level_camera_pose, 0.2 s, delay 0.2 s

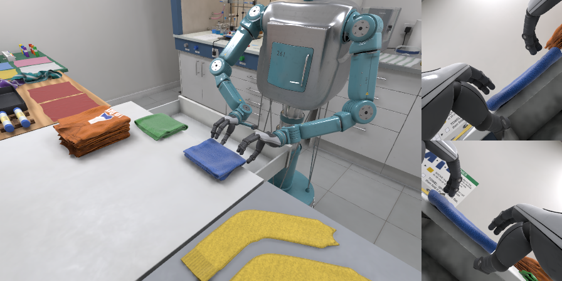R 32 526 826, -47 58 -66, -34 -81 -47, 62, tips 15 8 124, 21 85 125, 4 85 125. L 125 525 719, -69 58 -43, 49 81 31, 62, tips 15 -8 124, 21 -85 125, 4 -85 125. Base. Camera 1364, 0 54 84, 100 0 0
R508631457453558434466419453062t500500500i500500500m500500500 L531631430431558457549581531062t500500500i500500500m500500500 B500500500

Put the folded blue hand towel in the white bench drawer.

R507632455452558434466418453062 L531631429431558457549582531062m500500501
